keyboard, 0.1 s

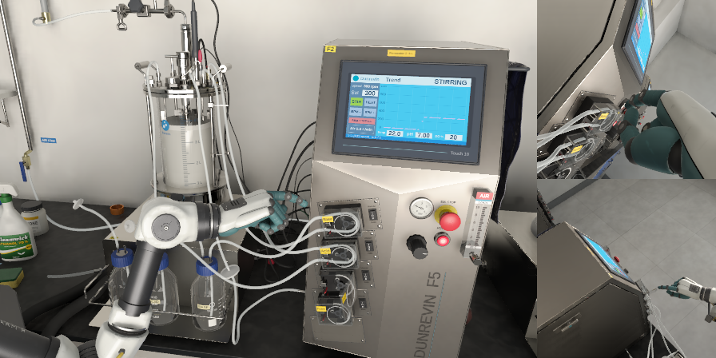R 34 359 666, 70 68 21, 64 -73 24, 0, tips 32 78 94, 29 110 121, 5 41 64, -10 38 59, -22 38 55. Camera 1567, 0 36 93, 100 -1 0

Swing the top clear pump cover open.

> a3 f22 s1 i1 l2
